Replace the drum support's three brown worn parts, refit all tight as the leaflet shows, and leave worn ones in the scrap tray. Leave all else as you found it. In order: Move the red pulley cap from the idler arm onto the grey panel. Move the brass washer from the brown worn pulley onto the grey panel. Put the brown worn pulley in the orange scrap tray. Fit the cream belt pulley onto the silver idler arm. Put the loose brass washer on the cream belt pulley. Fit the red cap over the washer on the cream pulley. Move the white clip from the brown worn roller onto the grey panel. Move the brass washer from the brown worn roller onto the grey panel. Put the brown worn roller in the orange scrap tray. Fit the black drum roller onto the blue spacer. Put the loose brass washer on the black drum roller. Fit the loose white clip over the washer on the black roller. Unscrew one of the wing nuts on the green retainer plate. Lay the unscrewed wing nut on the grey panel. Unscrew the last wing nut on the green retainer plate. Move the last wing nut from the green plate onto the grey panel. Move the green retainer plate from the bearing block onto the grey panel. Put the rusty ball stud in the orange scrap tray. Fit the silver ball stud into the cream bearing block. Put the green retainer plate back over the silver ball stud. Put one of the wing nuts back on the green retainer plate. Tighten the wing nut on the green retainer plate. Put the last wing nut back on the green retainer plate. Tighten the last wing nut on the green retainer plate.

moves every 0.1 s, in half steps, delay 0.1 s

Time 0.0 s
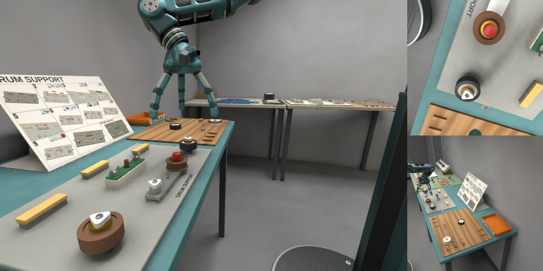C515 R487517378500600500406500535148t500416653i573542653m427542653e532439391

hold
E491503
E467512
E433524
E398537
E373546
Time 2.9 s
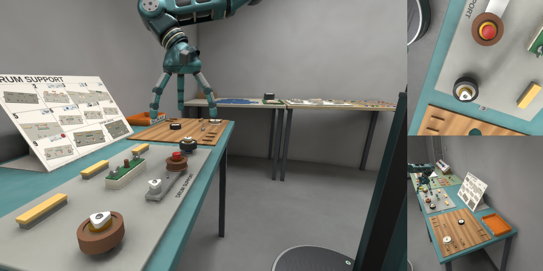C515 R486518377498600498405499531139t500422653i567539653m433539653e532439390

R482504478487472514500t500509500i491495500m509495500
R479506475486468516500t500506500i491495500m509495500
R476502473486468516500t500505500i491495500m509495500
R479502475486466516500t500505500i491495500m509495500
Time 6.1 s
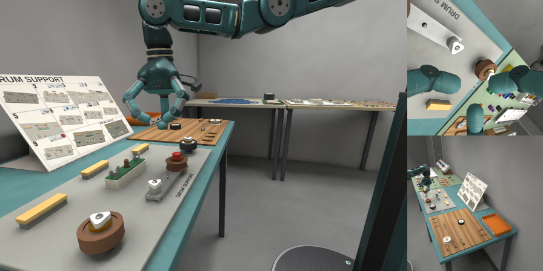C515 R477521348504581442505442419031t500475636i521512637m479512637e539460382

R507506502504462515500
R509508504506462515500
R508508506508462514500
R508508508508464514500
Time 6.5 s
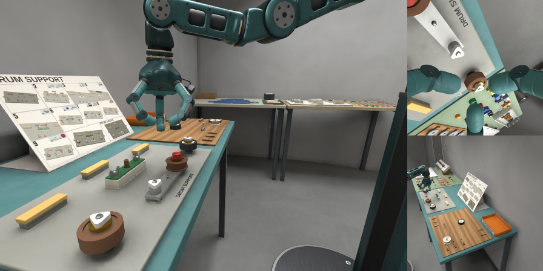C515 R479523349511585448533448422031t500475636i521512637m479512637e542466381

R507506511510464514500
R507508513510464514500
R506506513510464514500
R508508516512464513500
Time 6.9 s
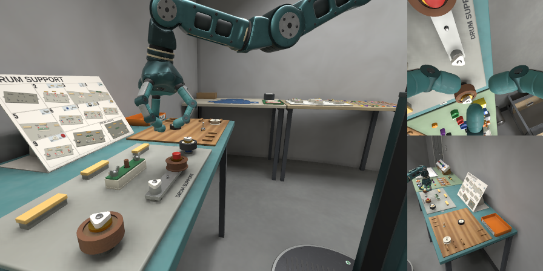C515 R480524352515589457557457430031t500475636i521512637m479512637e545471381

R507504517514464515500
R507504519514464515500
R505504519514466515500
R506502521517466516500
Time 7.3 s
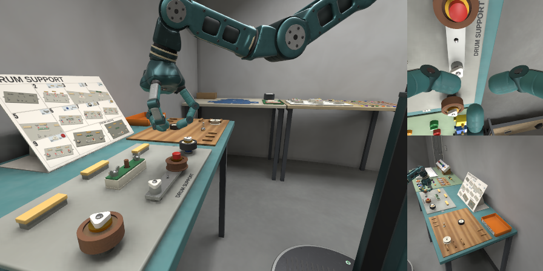C515 R481525356514594470577471444031t500475636i521512637m479512637e549477381

R506500523519466516500
R507498527519468516500
R505496528519470516500
R505494528521470515500
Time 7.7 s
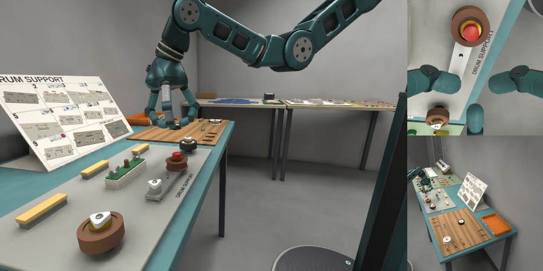C515 R482525362508599486591487461031t500475636i521512637m479512637e555484381

R505492526521472515500
R506492521518478512500
R505494517512484507500
R503496510507492504500
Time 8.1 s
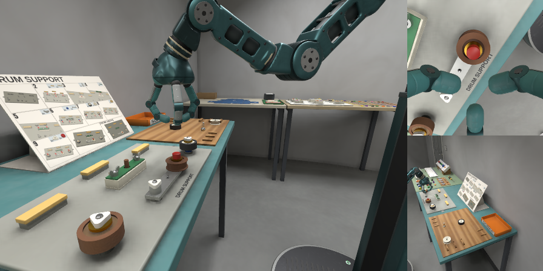C515 R483523366501600499597499476031t500475636i521512637m479512637e559488381

R501500504
hold
hold
R498516501
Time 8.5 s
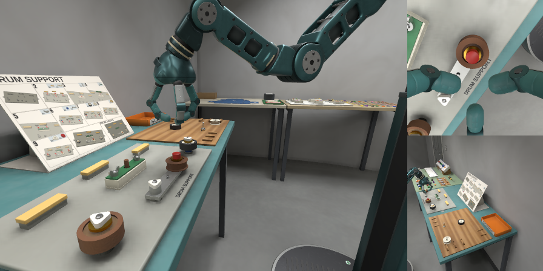C515 R483523367500600501597500477031t500475636i521512637m479512637e560489381

R498534501
R498554501
R496564499
R496560499
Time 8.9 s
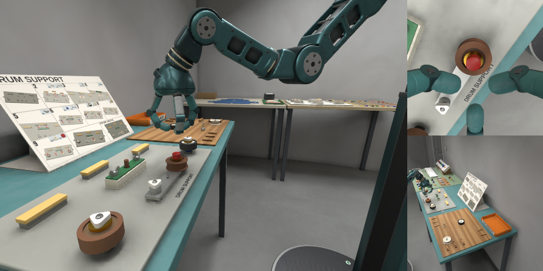C515 R483535367500600501597500477031t500475636i521512637m479512637e561491382

R498544501498500501500
R498524501
hold
hold
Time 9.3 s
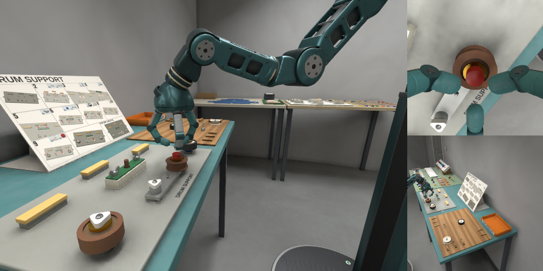C515 R482539367500600500597500477031t500475636i521512637m479512637e562491382

hold
R502512499
R502524501
R502528501
R500522500500502500500
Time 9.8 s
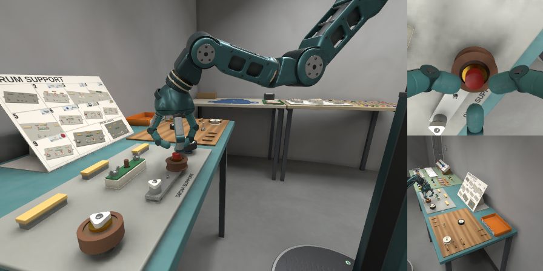C515 R482543367500600500597500477031t500475636i521512637m479512637e562492383

R500520500
R500518500
R500512500
hold
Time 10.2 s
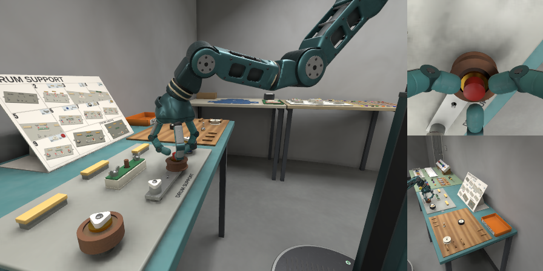C515 R482546367500600500597500476031t500475636i521512637m479512637e562492382

hold
hold
Rt500505500i496497500m504497500
hold
Rt500505500i495497500m505497500
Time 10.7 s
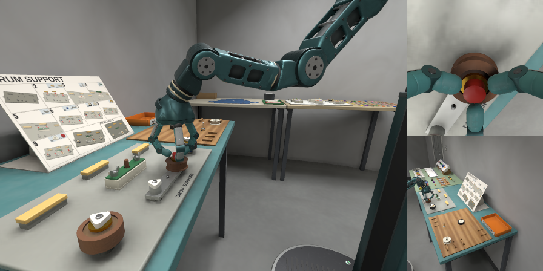C515 R482547367500600500597500476025t500479636i518510637m482510637e562492382

Rt500504500i495497500m505497500
Ri495497500m505497500
Rt500498500i500500499m505497500
Rt500508494i488493490m512493490
Rt500517487i478487479m521488479
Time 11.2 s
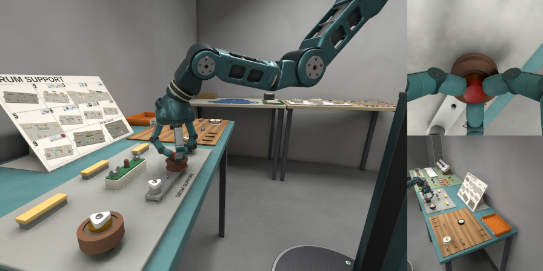C515 R482546367500600500597500476019t500480637i515509637m486508638e562492382

Rt500518487i477487479m521488479
Rt500517488i478487481m520488481
R500498500502500499500
R500494500504500499500
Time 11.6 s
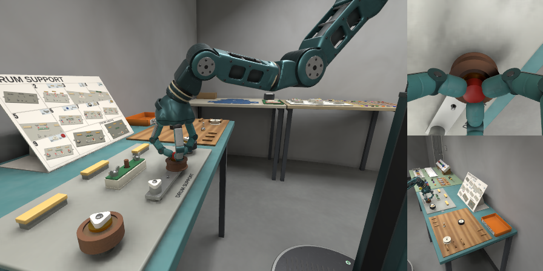C515 R482547367500600500597500476016t500482636i514508636m488507636e562492382

R499492498506500498500
R499490498508500498500
R499488498508500498500
R499488498508500498500
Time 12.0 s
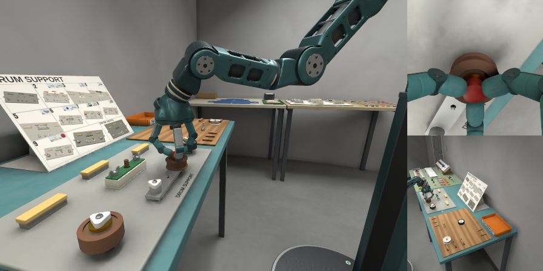C515 R482545367502600505597499476016t500482636i514508636m488507636e561490380

R500488500508500498500t500519486i476485477m522487478
R500488500510500497500t500521484i474484473m524486474
R498484501508500500500t500523481i472483469m526484470
R500482500i472483469
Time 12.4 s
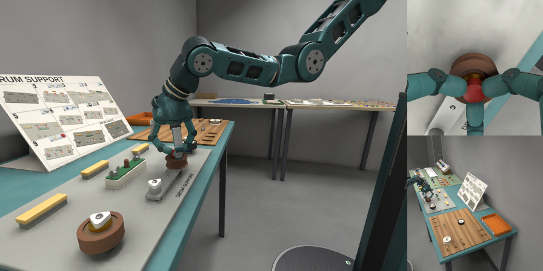C515 R482544366503599511597500476016t500482636i514508636m488507636e559488378

R504490501t500520484i474484474m524486475
R502492501t500517487i478486479m520488480
R500492500t500516488i479486480m520488481
R500492500i479486480
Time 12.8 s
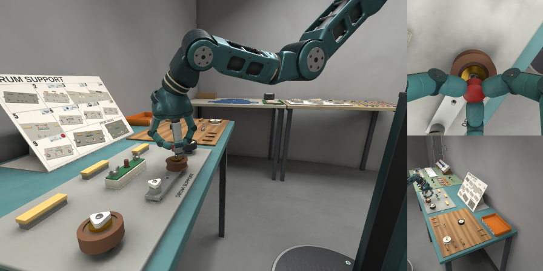C515 R482541367503599512597500476016t500482636i514508636m488507636e560488378

R500492500i479486480
R500490500i479486480
R500492500i479486480
Ri479486480
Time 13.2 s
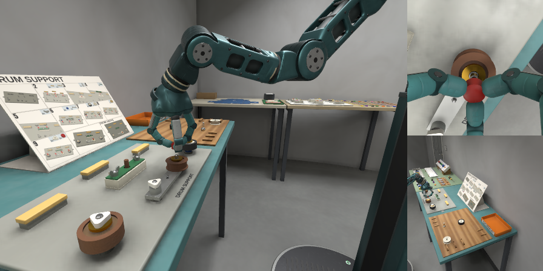C515 R482539367503599512597500476016t500482636i514508636m488507636e559488378

Ri479486480
Ri479486480
Ri479485480
R506500509498500501500i479485480
R516502523494500502500i479485480
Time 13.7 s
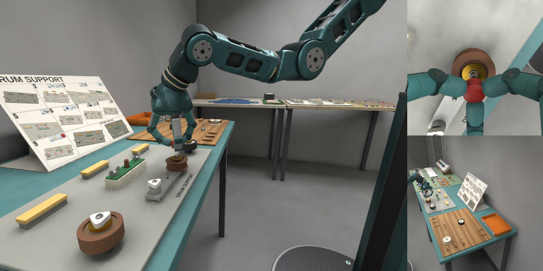C515 R483539368503599511597500476016t500482636i514508636m488507636e560488379

R528508544490500501500i479485480
R542512563486500502500i479485480
R544528565486500504500i479485480
R536554550488500503500i479485480m519488482
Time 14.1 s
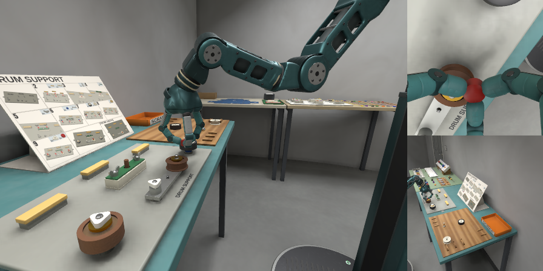C515 R490542378501600503597500476016t500482636i514508636m488507636e569498387

R520568530i479485480m519488482
R507564511i479485480m519488482
R500550500500500500500i479485480m519488482
R499534498i479485480m519488482
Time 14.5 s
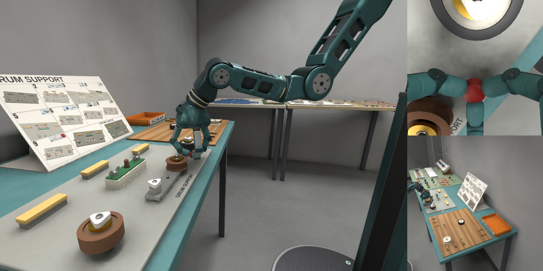C515 R492555381501600500597499476016t500482636i514508636m488507636e574501390

R500518500i479485480m519488482
Ri479485480m519488482
Ri479485480m519488482
Ri479485480m519488482
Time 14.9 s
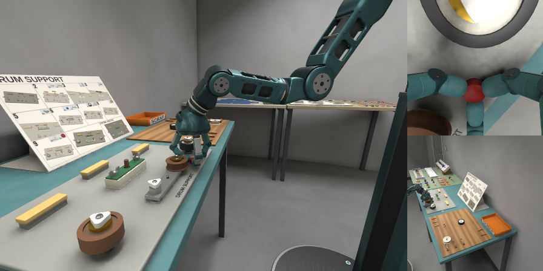C515 R492557381500600500597500476016t500482636i514508636m488507636e574501390

Ri479484480m519488482
R500502500t500509494i488491491m511493492
Rt500500501i499500500m501500500
Rt500499500i501500500m499500500
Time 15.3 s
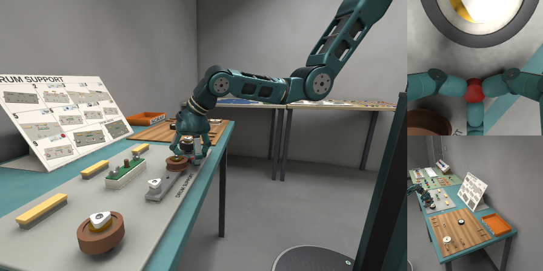C515 R492557381500600500597500476016t500482636i514508636m487507636e574501390

Rt500498500i501501500m499501500
Rt500498499i501501499m499501499
Rt500497500i502501500m498501500
R500492500t500492500i508505500m491505500
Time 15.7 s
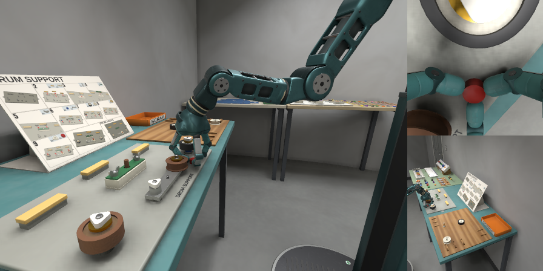C515 R492557381501600500597499476021t500479636i516509636m485508636e574502390

R500476500t500493500i507504500
R500452500t500497500i505503500
R500426500
R490422486
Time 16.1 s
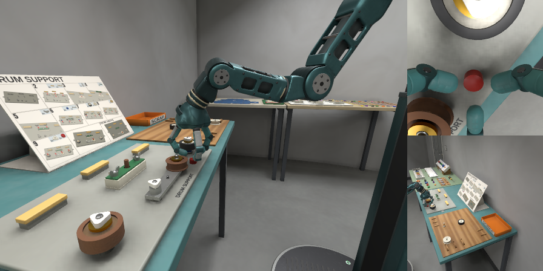C515 R492548381500600500597500476036t500473636i523513636m477513636e573501390

R474440463
R460470444
R454500434
R460520444
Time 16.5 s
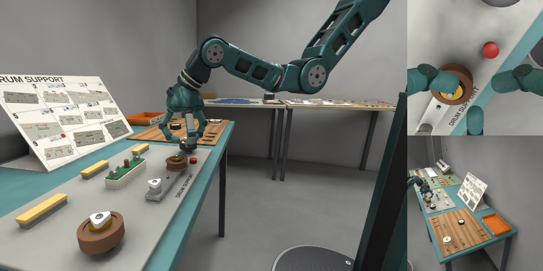C515 R485541371501600500597499476036t500473636i523513636m477513636e565494385

R477530467
R493532487
R499528498
R501518502
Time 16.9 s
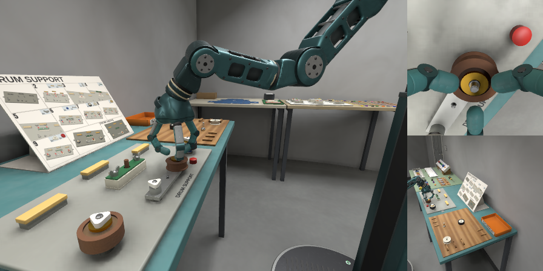C515 R482547367501600500597499476036t500473636i523513636m477513636e562492382

R501510502
hold
hold
hold
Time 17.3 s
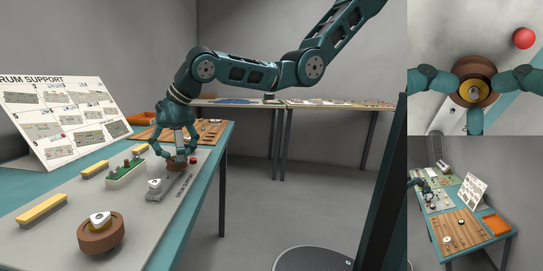C515 R482548367501600500597500476036t500473636i523513636m477513636e562492382

Rt500506500i496498500m504498500
hold
Ri496498500m504498500
Rt500503500i496498500m504498500
Rt500498500i496498500m504498500
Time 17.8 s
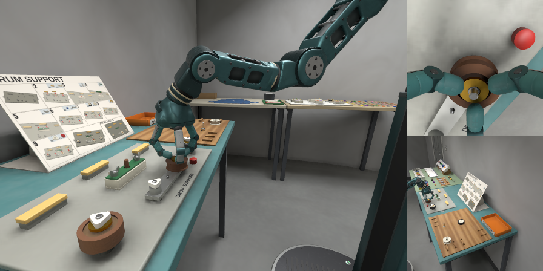C515 R482548367500600500597500476027t500479636i519511636m481511636e562492382

Ri496498500m504498500
Rt500499500i499500500m501500500
R500500500t500503499i497498498m503498498
Rt500505498i495497496m505497496
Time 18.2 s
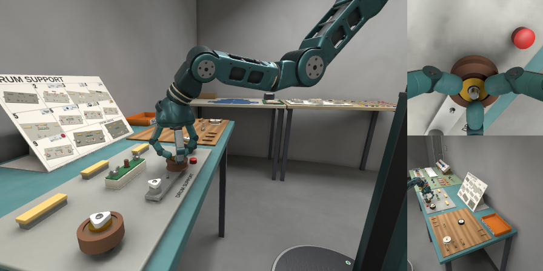C515 R483548367500600500597500476024t500478636i517510637m483510637e562492382

Rt500506498i494496496m507496496
Rt500506497i493496495m507496495
Ri492496495m508495495
R500494500t500507496i492495494m509495494
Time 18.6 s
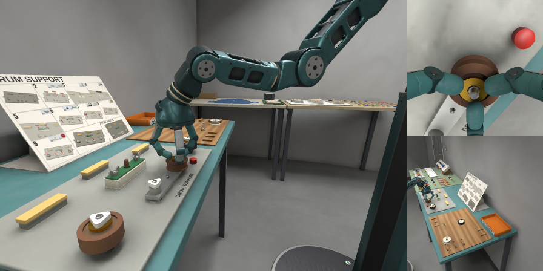C515 R482548367500600500597500476024t500478636i517510636m483510637e562492382

R500484500i491495494
R502474499
R504466499
R521468494
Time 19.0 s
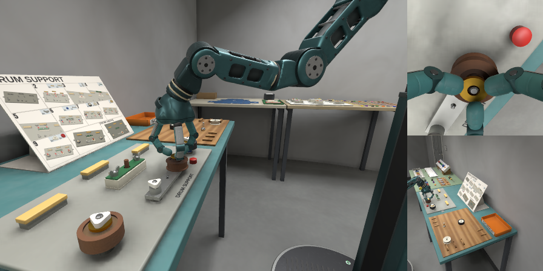C515 R483543367500600500597500476024t500478637i517510636m483510637e563492382

R550480485
R581494477
R601498469
R611500466
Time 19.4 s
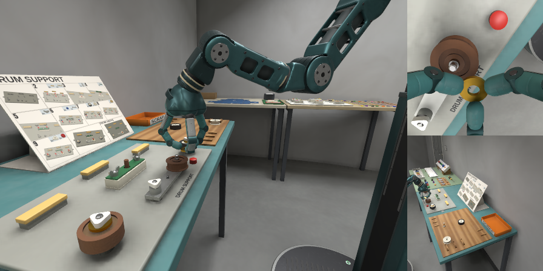C515 R494541364500600500597500476024t500478637i517510636m483510637e574500382

R613502466
R613502466
R613502464
R613502464
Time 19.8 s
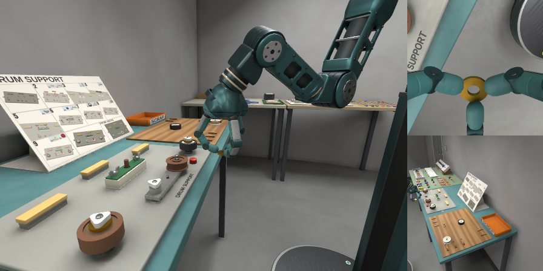C515 R518541356500600500597500476024t500478637i517510636m483510637e590508383

R613502464
R613502466499498498500
R613502466
R613502466499498498500
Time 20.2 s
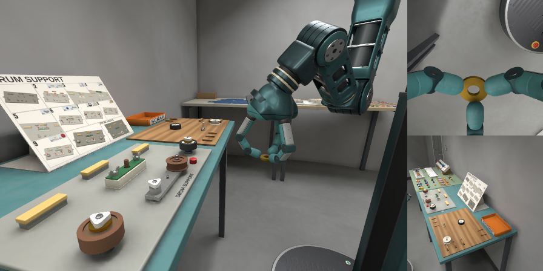C515 R541541349500600500597500477024t500478637i517510636m483510637e604512386

R613502464499496498500
R611502465
R609502465499496498500
R593502469
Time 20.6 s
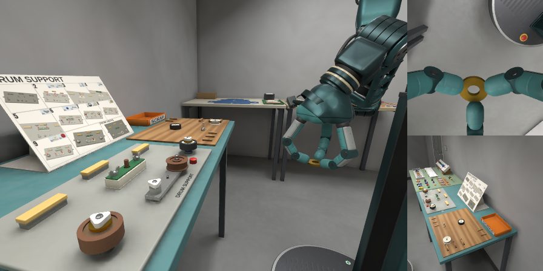C515 R564541342500600500598500478024t500478637i517510636m483510637e612513390

R567502478501504498500
R536502486501508498500t500508495i491495495
hold
R501500498
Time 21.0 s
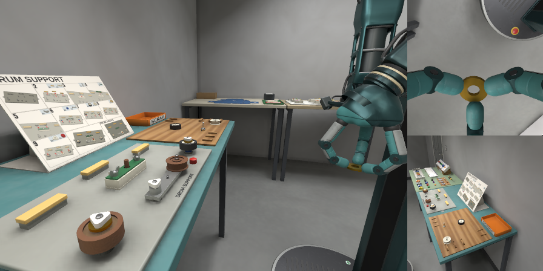C515 R576541339500600500597500476024t500478637i517510637m483510637e613513390

hold
hold
B502500500
B508500500
